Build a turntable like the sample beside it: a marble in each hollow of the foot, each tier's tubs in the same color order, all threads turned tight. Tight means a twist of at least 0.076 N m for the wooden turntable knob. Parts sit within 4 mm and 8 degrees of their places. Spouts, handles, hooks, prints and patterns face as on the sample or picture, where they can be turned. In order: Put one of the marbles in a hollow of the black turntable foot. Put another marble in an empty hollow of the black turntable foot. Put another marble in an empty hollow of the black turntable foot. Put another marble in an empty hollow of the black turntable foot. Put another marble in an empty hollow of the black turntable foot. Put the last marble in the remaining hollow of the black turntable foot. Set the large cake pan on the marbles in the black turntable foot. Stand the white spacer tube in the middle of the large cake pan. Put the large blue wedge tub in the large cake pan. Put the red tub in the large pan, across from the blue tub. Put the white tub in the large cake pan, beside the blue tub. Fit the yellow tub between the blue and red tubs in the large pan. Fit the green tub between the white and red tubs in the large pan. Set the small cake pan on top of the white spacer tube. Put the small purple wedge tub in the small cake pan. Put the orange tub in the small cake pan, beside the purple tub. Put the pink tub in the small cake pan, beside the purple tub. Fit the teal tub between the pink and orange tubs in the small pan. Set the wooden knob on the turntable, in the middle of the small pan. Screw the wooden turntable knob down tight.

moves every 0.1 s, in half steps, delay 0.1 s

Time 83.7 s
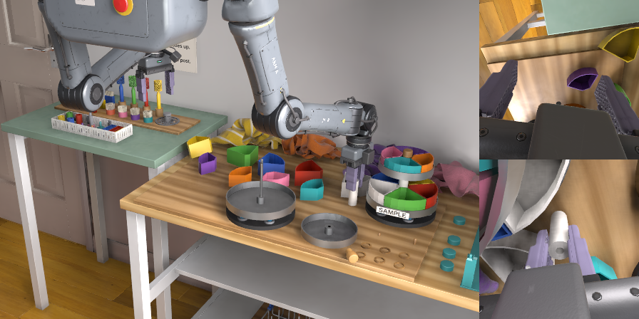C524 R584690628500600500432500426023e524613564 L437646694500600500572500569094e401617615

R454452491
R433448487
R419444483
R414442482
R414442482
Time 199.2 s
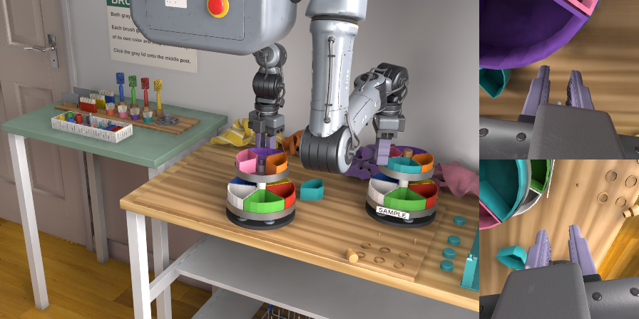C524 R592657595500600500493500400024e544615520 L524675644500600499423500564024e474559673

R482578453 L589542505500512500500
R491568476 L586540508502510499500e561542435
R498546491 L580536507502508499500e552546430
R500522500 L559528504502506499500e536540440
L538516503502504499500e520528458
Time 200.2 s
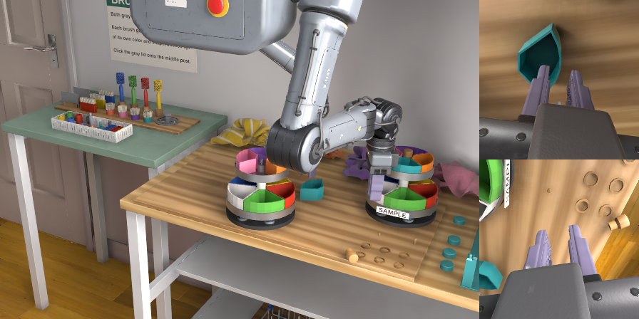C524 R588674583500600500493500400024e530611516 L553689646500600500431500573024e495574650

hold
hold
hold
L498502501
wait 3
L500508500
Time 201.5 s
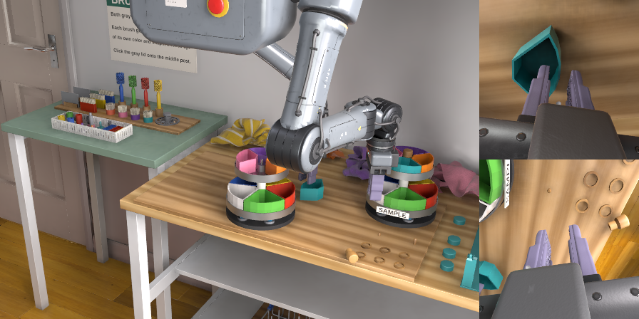C524 R588674583500600500493500400024e530611516 L553695646500600500431500573024e496579644

L501510502e503504487
hold
hold
L500498500500500500476
hold
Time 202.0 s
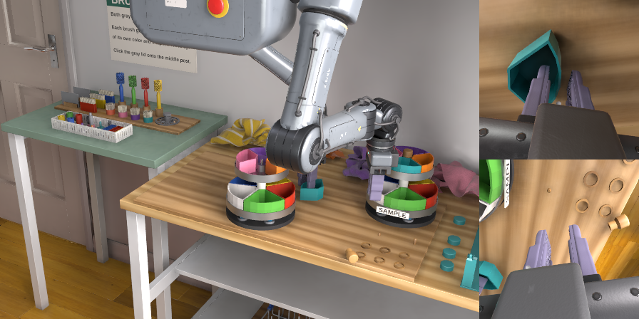C524 R588674583500600500493500400024e530611516 L553698645500600500431500573024e497581641

L500500500
L500502500
hold
hold
hold
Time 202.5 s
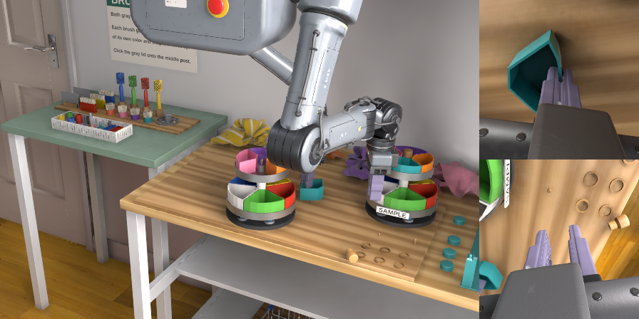C524 R588674583500600500493500400024e530611516 L553699645500600500431500573003e497581641

hold
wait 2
L500484500
L499468498
L499466493500492500500
L500470477500482500500
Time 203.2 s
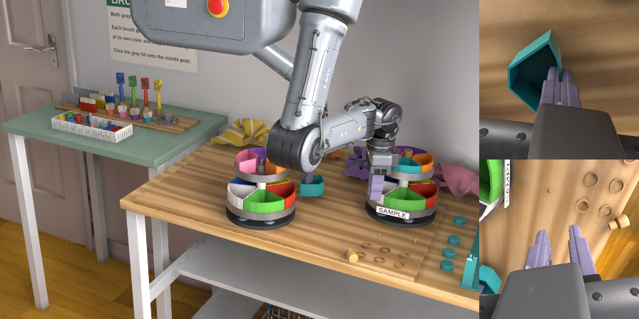C524 R588674583500600500493500400024e530611516 L553694645500600500431500572003e495579645

L498472463500474500500
L499470457500468500500
L499470454500464500500
L498472450500462500500
L497472451498462501500
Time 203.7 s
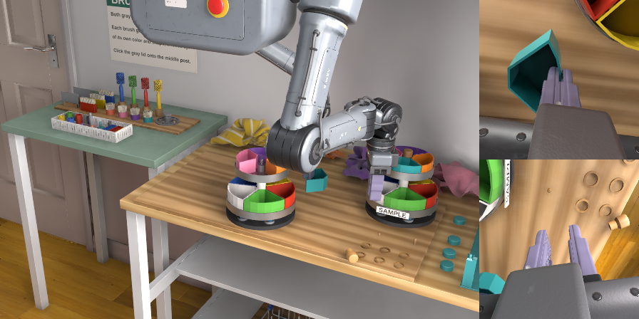C524 R588674583500600500493500400024e530611516 L553686634500600500413500549003e492578650

L497472451498464501500
L498472453500464500500
L498472453500462500500
L497472451500462500500
L497470451500464500500
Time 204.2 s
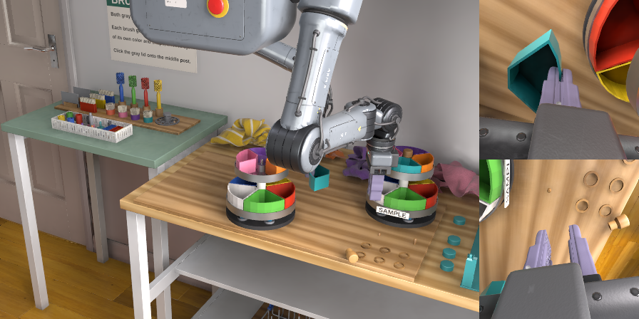C524 R588674583500600500493500400024e530611516 L552677620500600500401500511003e489581649

L498470453498464501500
L499472452498462501500e514498486
L499472452500464500500e524484491
L498470456500464500500e527476496
R500500500 L495470455500462500500e527474496
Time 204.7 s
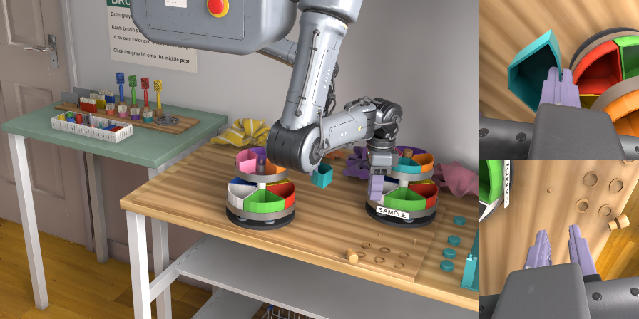C524 R588674583500600500493500400024e530611516 L551669606500600500403500476003e493579646

L493472457500462500500e527472496
L489472458498462501500e526470497
L485470463498462501500e524470498
L482470465500464500500e523468500
L479472468500464500500e520466502
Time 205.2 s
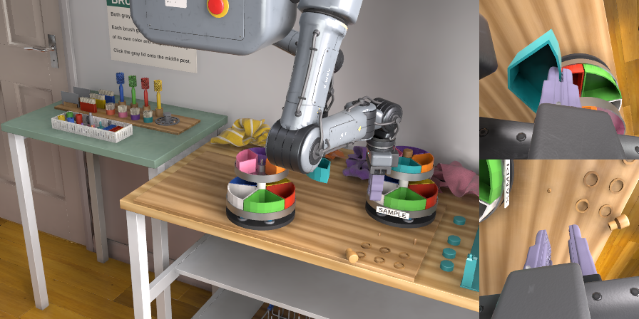C524 R588674583500600500493500400024e530611516 L548661596500600500416500446003e499573646

L473470473500462500500e518462506
L467470478498462501500e514458511
L456472484498462501500e510458515
L447472491500462500500e504458520
L434472504500464500500e492458532
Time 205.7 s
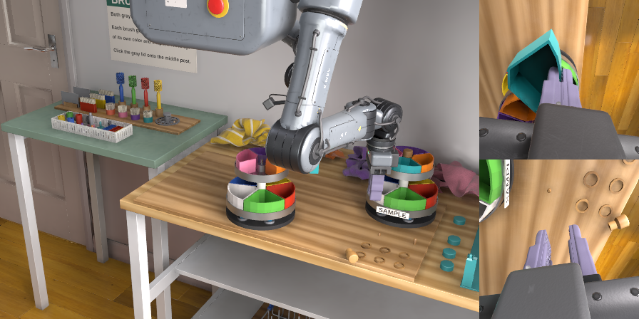C524 R588674583500600500493500400024e530611516 L539653590501600500440500420003e503562648

L423472513498464501500e486454537
L415478519500464503500e476470540
L418490520500464503500e472484535
L434520514500472500500e475504523
L455546511500482500500
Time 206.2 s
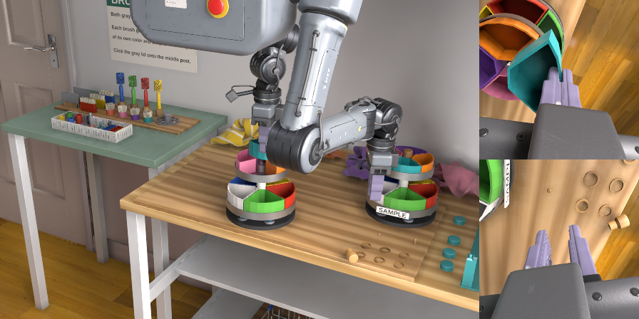C524 R588674583500600500493500400024e530611516 L516650594500600500472500404003e497554659

L477550503500490500500
L493542503500496500500
L500522500
L500506500
hold
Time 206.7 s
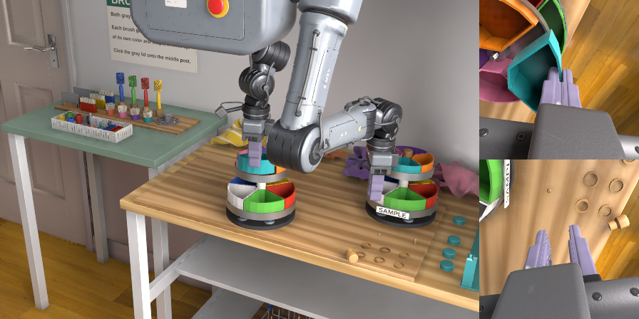C524 R588674583500600500493500400024e530611516 L513659595500600500476500403003e494560659

hold
hold
hold
L502498499
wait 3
L502500509
L505500516
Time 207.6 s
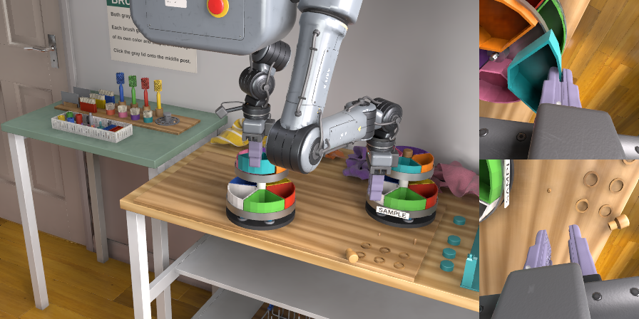C524 R588674583500600500493500400024e530611516 L513658595500600500476500403003e494559659

L505502519
L504504517
L503510510
L501516504
L500522500
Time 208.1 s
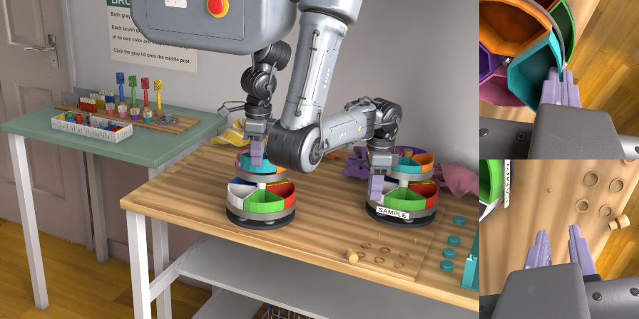C524 R588674583500600500493500400024e530611516 L514660599500600500476500403003e492559662

L499524498
L499522498
L500516500500500500521
L500508500
hold
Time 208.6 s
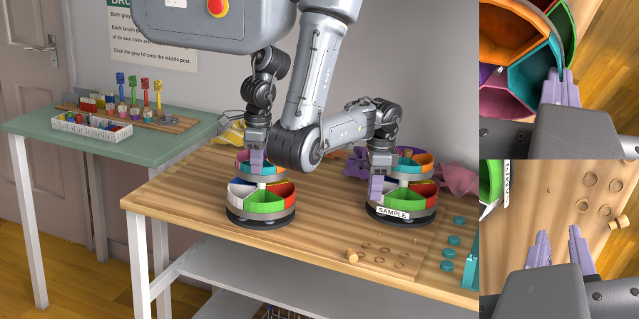C524 R588674583500600500493500400024e530611516 L514666598500600500476500403003e491563660

hold
hold
hold
hold
hold
L500492500
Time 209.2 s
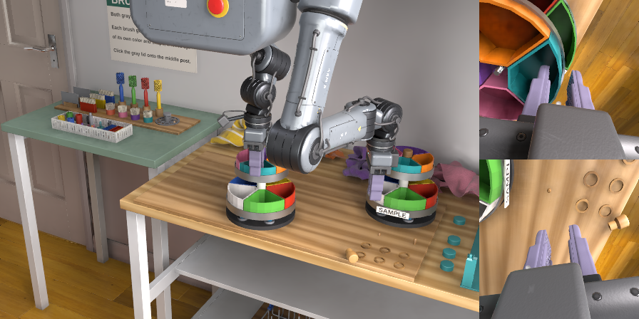C524 R588674583500600500493500400024e530611516 L514666599500600500476500403024e491563660

L500482500e507484502
L500470500
L502460499
L500466500
L500478500
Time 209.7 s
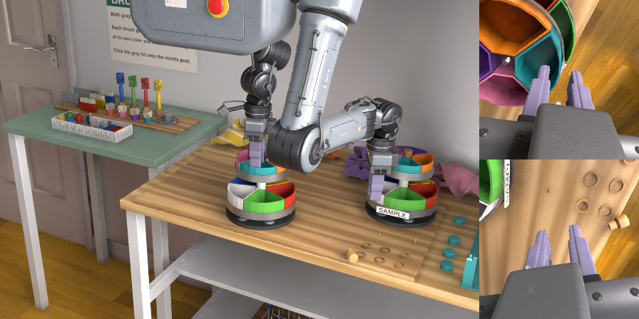C524 R588674583500600500493500400024e530611516 L514658598500600500476500403024e492558662

L500488500
hold
hold
hold
B501496500
B503485500
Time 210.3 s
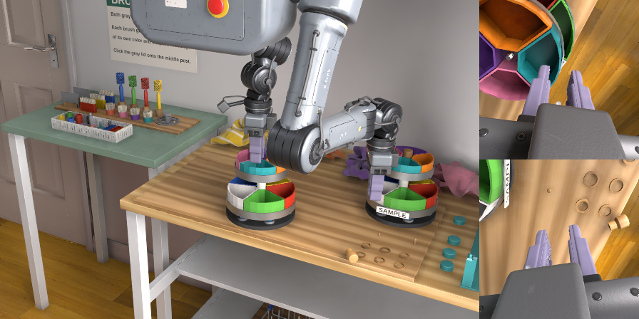C524 R588674583500600500493500400024e530611516 L514656599500600500476500403024e492557662

B505469500
B507456500
B508451500
B508453500
B507461500
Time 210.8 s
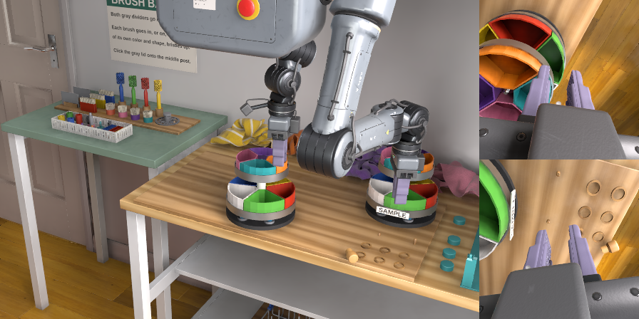C524 R608674576500600500493500400024e552611508 L534656592500600500476500403024e514557655

B505474501
hold
hold
hold
hold
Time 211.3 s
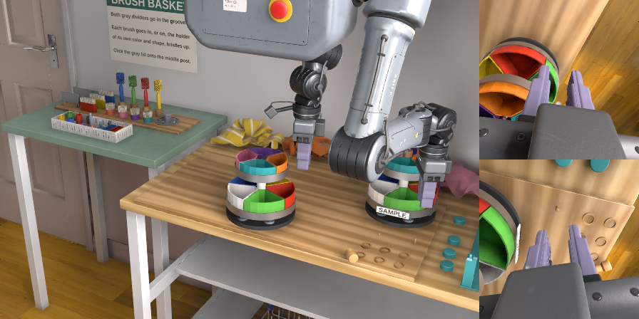C524 R616674574499600500493500400024e558611507 L542656589500600500476500403024e521557653

hold
hold
E503500
E519500
E543500
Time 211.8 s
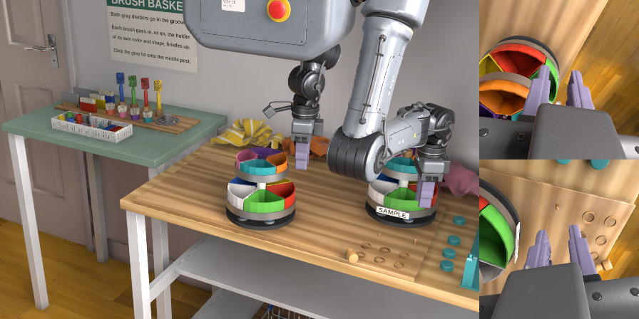C524 R616674574500600500493500400024e558611506 L542656589500600500476500403024e520557653

E561500
E559500
hold
hold
hold
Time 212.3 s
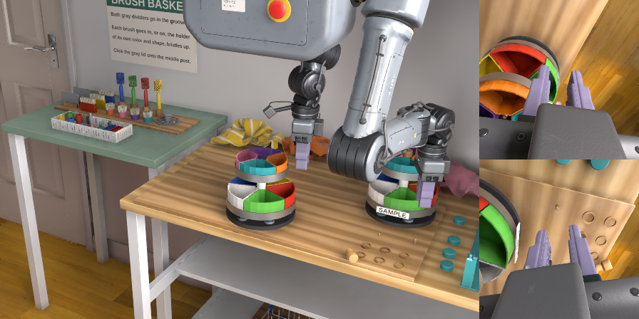C524 R616674574500600500493500400024e558611506 L542656589500600500476500403024e521557653

hold
hold
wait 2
R515500500500502500500 L505506496499506498506
R532500499500506500500 L510514492498512496500
R556500498500508500500 L518524486498520494500
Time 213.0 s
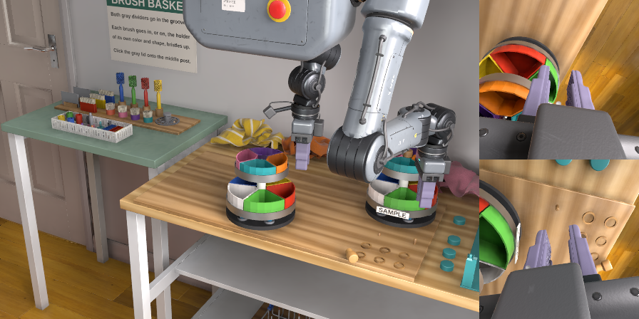C524 R618674574500600500492500400024e558612507 L542657589500600500475500403024e521557653

R571500498500510500500 L526532480500528494500
R561500500500510500500 L531536476499534492500e504530483
R540500498 L530536474496536491500e489542489
R516500497500504500500 L527538476494534492500e483546490
R506500500 L529538475495534493500e484546487
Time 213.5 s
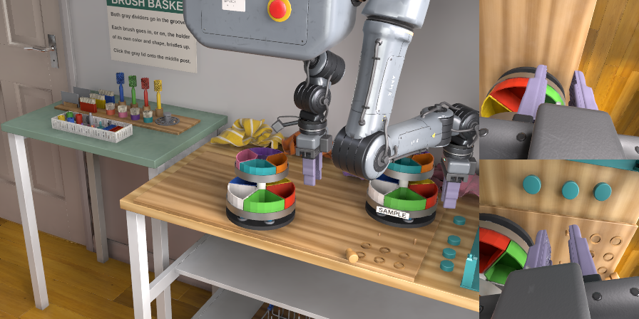C524 R632674574499600500485500401024e563615518 L549665583506600496449500414030e521564649

R502500499499500498500 L529538475495534493500e485544485
R500500500 L530538474492534492500e487538486
L528538473492536492500e496528484
L528538473493536494500e498528479
L528536473493534494500e496530476
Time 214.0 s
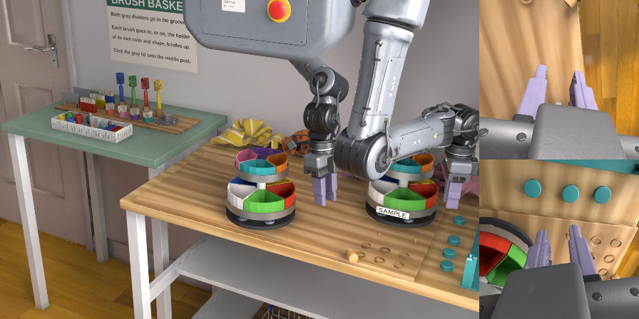C524 R633674574500600500484500401024e564615517 L557676576510599488424500435030e518575644

L528536473493534494500e496532476
L528538473491534495500e498532470
L528538473491534495500e501532467
L527536476492534497500e502528464
L522534475492532497500e506526463
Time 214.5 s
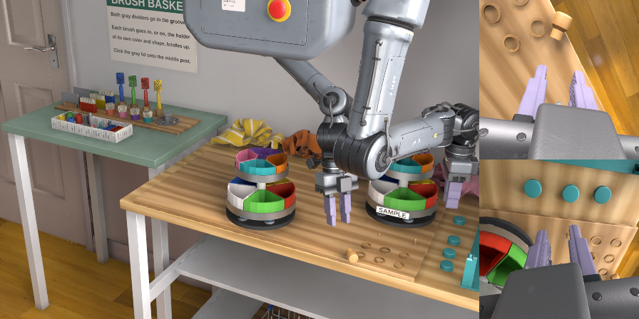C524 R633674574500600500484500401024e564615517 L565687569509597477407500464030e518584636

L516524482495524498500e505520470
L511514489496516500500e502514480
L507506495
L502502499
hold
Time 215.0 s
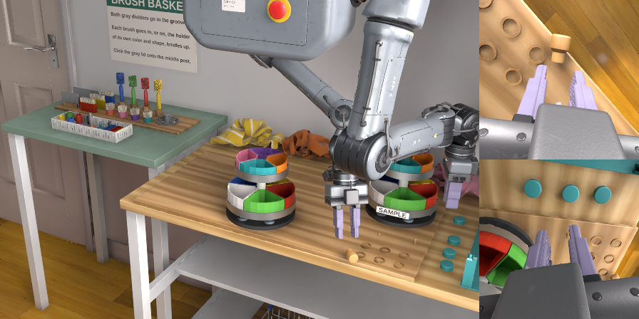C524 R633674574500600500484500401024e564615517 L570693564505596471402500483030e519589629

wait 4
L498502501
hold
hold
hold
L501508497
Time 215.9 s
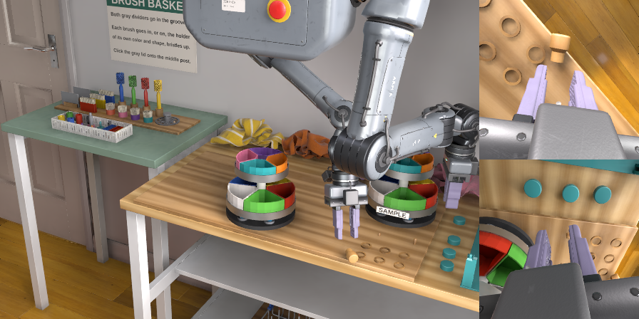C524 R633674574500600500484500401024e564615517 L569693565505596471402500482030e519589629

L502518495e493516483
L504532490501500497500e488528472
L503540488e487532464
L502532488e489526470
L501520493e493516479
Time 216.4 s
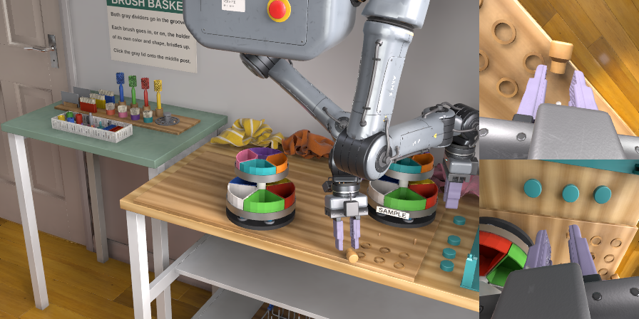C524 R633674573500600500484500401024e564615517 L570701562506596471402500482030e517594623

L501510497e497508488
Le498502496
L500500500500500500500
L500500500500500500470
hold
L500500500
hold
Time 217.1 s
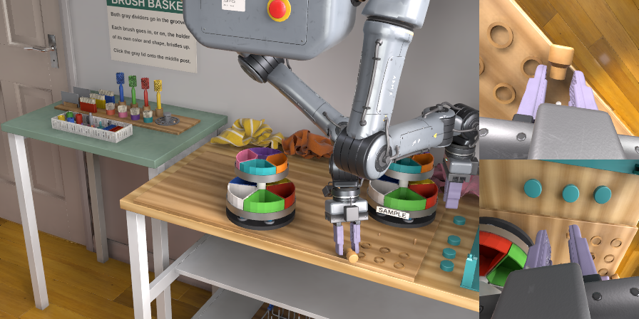C524 R633674574500600500484500401024e563615517 L570703562506596471402501482030e516596620

hold
hold
hold
hold
R500482500500500500518 L500486500
R498462501500498500500 L499472503
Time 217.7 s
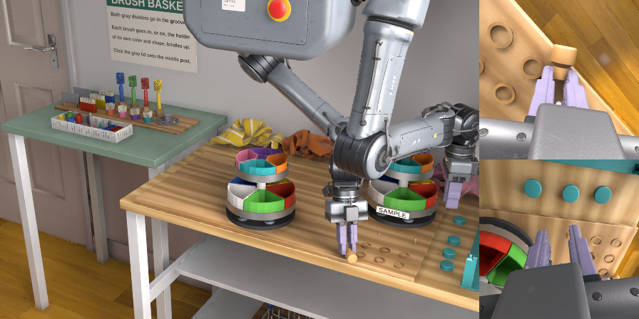C524 R633673574500600500484500401024e564615517 L570701562506596471402501482015e516596621

R498434505499494498500 L500464520494496500500
R493416509498488496500 L497464538487492499500
R487426516498478494500 L497462560479488496500
R483448520497470493500 L495460576474484494500
R480472524496466491500 L494458585470482491500
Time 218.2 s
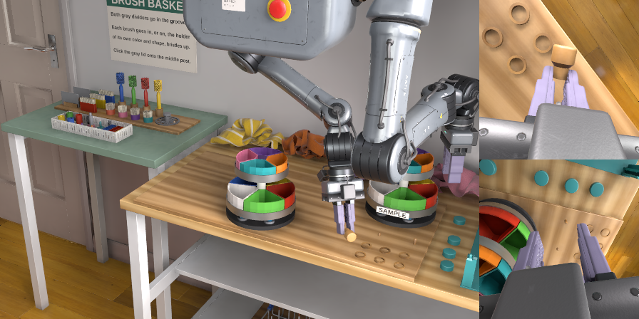C524 R631656576504600499497499400042e570614510 L569692572510591461403500475015e509593633

R480490524498464490500 L494456585470484491500
R480500524500464489500 L495456587470484491500
R481500527500464489500 L497458586471482488500
R479500528500464489500 L497458586471482488500
R479500526500464489500 L495456587473484487500e443480535
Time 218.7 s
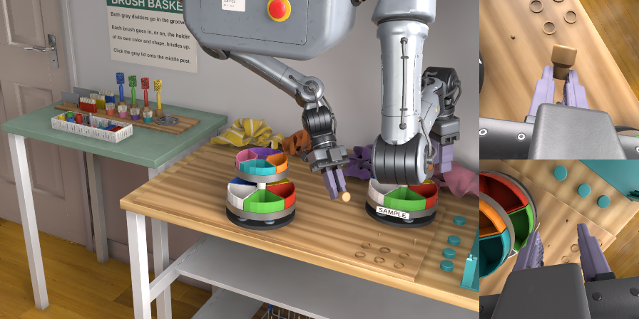C524 R626653583515599500531496405042e578612503 L568680596527576441409500459015e489589650

R480500526502464490500 L498456588472482486500e448480531
R479500528504464490500 L498456588472482486500
R477498529504464490500 L494456585474484485500
R479498528504464490500 L498458579478484483500
R479500528505464491500 L500470561482488488500
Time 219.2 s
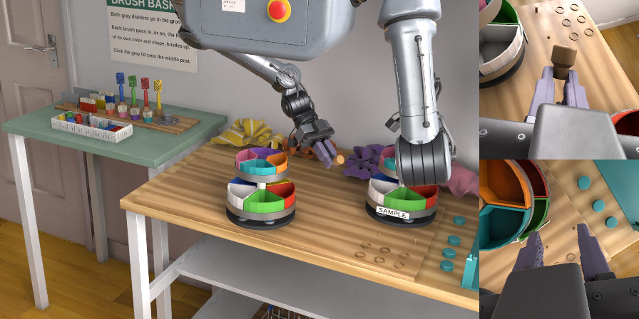C524 R620653591524597510561493421042e587610498 L567667620547554430417500445015e475584657

R479500528505464491500 L498482538489492494500
R477498529507464491500 L501492517
R477498529507464491500 L500498504499500498500
R477500529508464492500 L501500497
R476500530508464492500 L501500497500500500500
